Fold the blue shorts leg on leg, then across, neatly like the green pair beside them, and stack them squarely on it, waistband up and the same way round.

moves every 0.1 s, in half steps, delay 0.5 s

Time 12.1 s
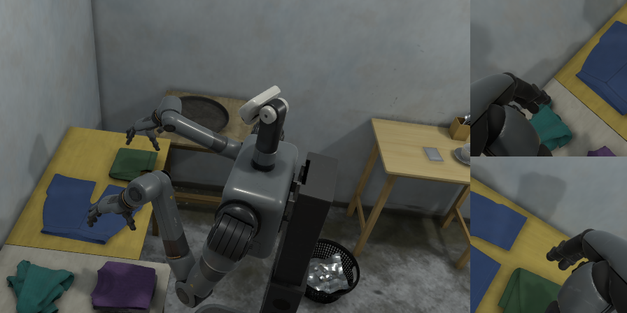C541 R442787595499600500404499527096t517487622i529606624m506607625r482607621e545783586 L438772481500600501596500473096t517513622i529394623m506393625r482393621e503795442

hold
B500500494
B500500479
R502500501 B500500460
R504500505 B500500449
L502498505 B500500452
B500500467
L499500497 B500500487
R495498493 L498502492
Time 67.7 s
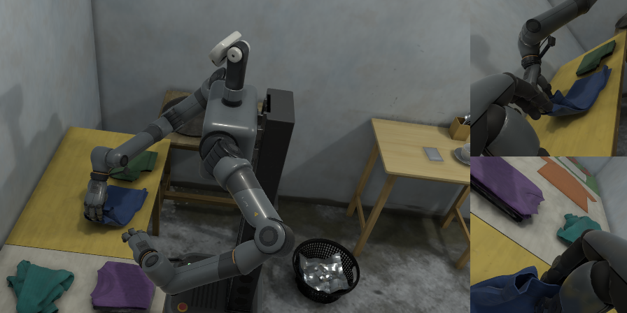C541 R411824532498600491486490402002t516534623i524552625m506553624r487548621e470780630 L457806482478590537547543423081t517502623i528405625m506405625r483405621e553734445

R506482535487500500500
R504484534488500501500
R504486531490500501500
R504490530490500501500
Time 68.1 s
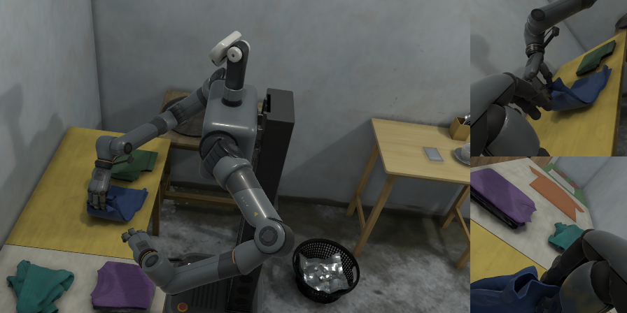C541 R412818540497598481486480403002t516534623i524552625m506553624r487548621e474780640 L457806482478590537547543423081t517502623i528405625m506405625r483405621e553734445

R505490525490500501500
R502492522493498501500
R503494515494498499500
R501498510
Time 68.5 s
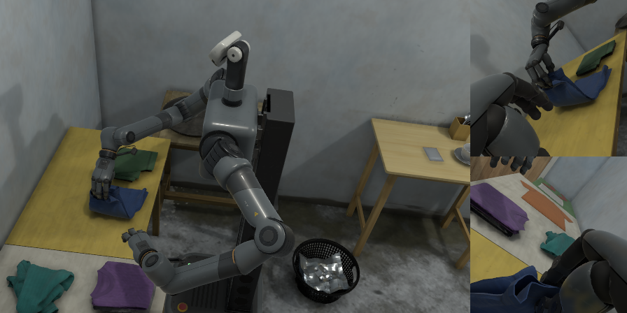C541 R414813548495596471486470406002t516534623i524552625m506553624r487548621e480780647 L457806482478590537547543423081t517502623i528405625m506405625r483405621e553734445

hold
hold
hold
R502502505497500501500
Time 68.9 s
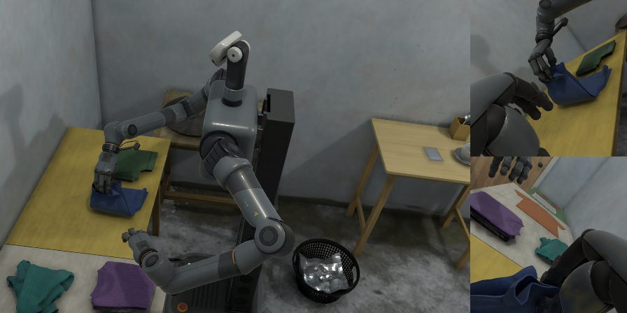C541 R414811553494593464487464408002t516534623i524552625m506553624r487548621e484780652 L457806482478590537547543423081t517502623i528405625m506405625r483405621e553734445

R502504513495500502500
R502506517493500501500
R504508522493500501500
R504510527490500501500
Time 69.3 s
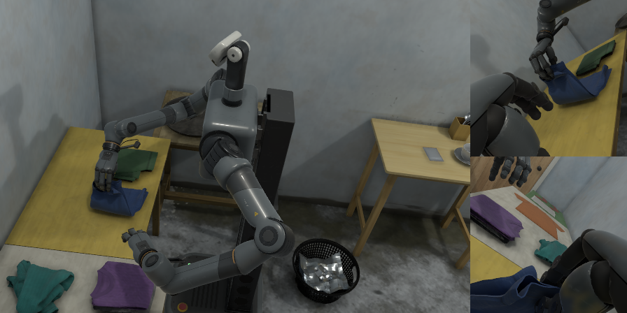C541 R415811555495593463487463408002t516534623i524552625m506553624r487548621e485780653 L457806482478590537547543423081t517502623i528405625m506405625r483405621e553734445

R505512528488500501500
R504514530487500502500
R505516532487500502500
R504518534487500502500
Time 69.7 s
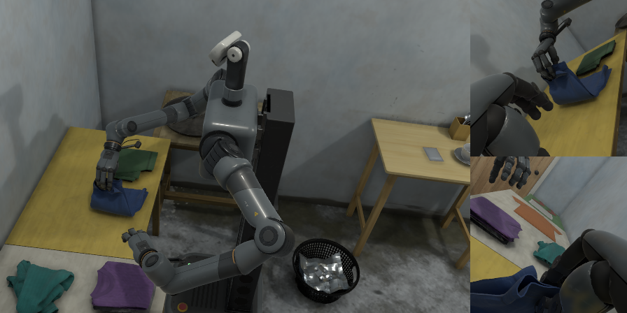C541 R415812557494591459487459410002t516534623i524552625m506553624r487548621e487780654 L457806482478590537547543423081t517502623i528405625m506405625r483405621e553734445

R504518534486500501500
R505518532486500501500
R505520532486500501500
R505522532486500501500
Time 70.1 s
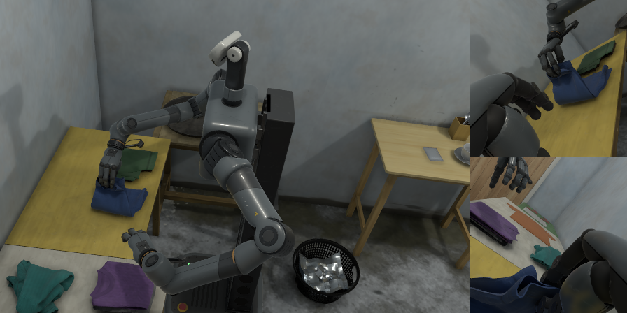C541 R416814563493587451488451414002t516535623i524552625m506553624r487548621e493781657 L457806482478590537547543423081t517502623i528405625m506405625r483405621e553734445

R504522530488500501500
R504520527488500501500
R504518527490500501500
R504518522490500501500
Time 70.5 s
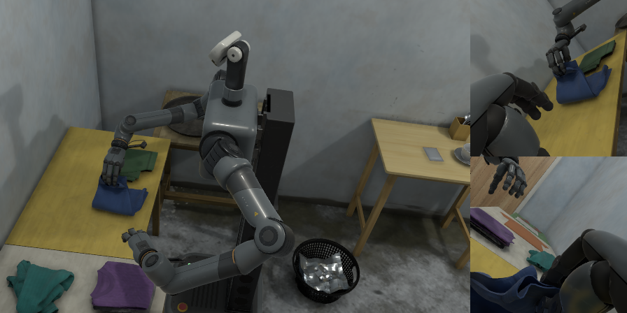C541 R417818571491581442488442420001t516535623i524552625m506553624r487548621e499783657 L457806482478590537547543423081t517502623i528405625m506405625r483405621e553734445

R504514518490500501500
R503512515493498501500
R501510512496498500500
R499506506
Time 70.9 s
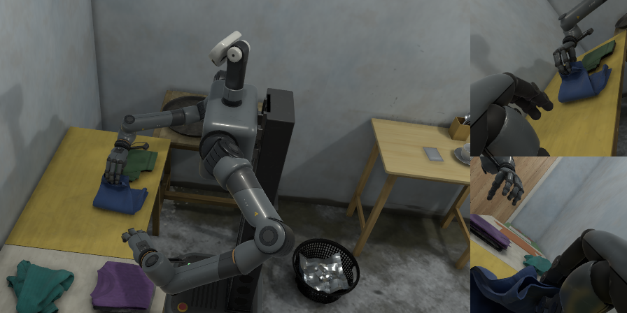C541 R418822576490576436489435425001t516535623i524552625m506553624r487548621e503785656 L457806482478590537547543423081t517502623i528405625m506405625r483405621e553734445

hold
hold
hold
hold
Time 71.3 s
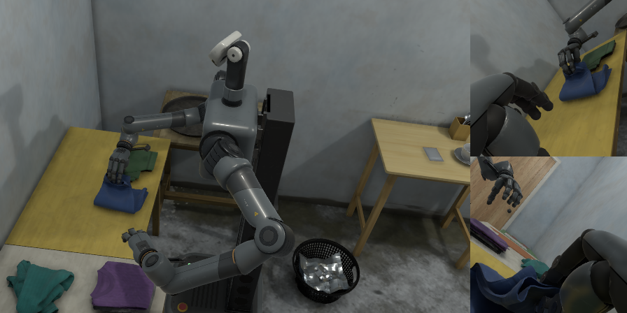C541 R419825580490571431490430429001t516535623i524552625m506553624r487547621e505786654 L457806482478590537547543423081t517502623i528405625m506405625r483405621e553734445

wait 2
R503502504
R502504508497500501500
R501506512495502502500
R502508513493502501500
R503510515493500501500
R502508517493498501500
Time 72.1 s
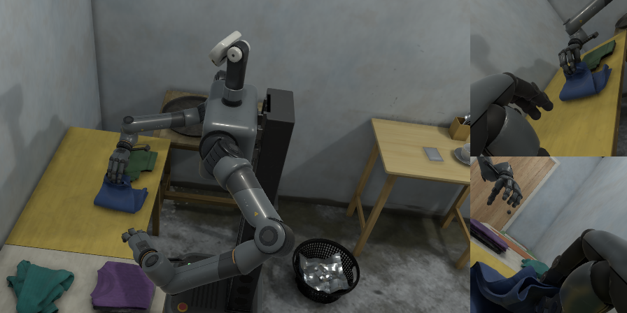C541 R418826581490571430490429430001t516535623i524552625m506553624r487547621e504787654 L457806482478590537547543423081t517502623i528405625m506405625r483405621e553734445

R502508517493500501500
R502510517495500502500t503518494
R503510515495500502500
R501508514495500502500
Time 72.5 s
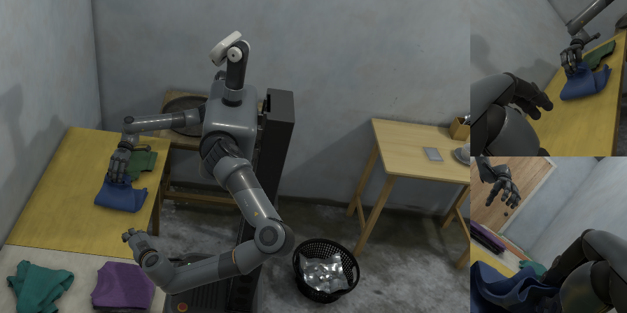C541 R419827583489569428490427432001t516535623i524552625m506553624r487547621e505787653 L457806482478590537547543423081t517502623i528405625m506405625r483405621e553734445

R502506513496500500500
R500504509
R500502504498500499500
Ri499487495
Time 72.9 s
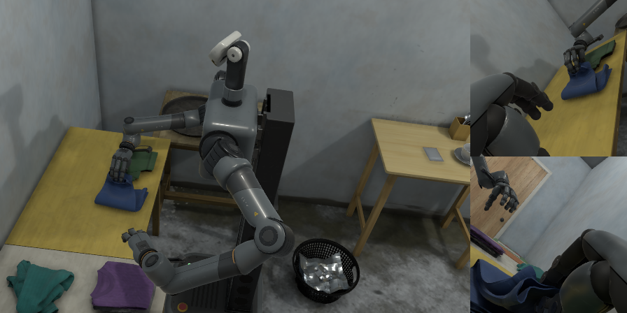C541 R419829587489565424491424436001t516535623i524552625m506553625r487547621e505788652 L457806482478590537547543423081t517502623i528405625m506405625r483405621e553734445

hold
R500500500
hold
Rr500501500
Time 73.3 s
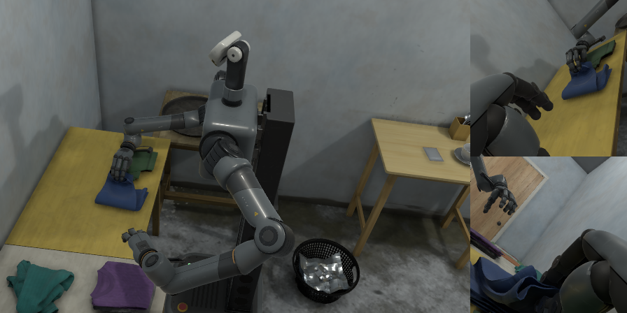C541 R420831589488562422491422439001t516535623i524552625m506553625r487547621e505788652 L457806482478590537547543423081t517502623i528405625m506405625r483405621e553734445

R500498500t502507498i500498499m500504500r499510501
R502496501t501488501i502519501m500521501r498525502
R501496503502500501500t501474500i503534500m500531500r497532500
R499496502t501471500i503528499r498523499
R500494500503500499500t500481499i502518498m500515499
R500494500i501506499r499509499
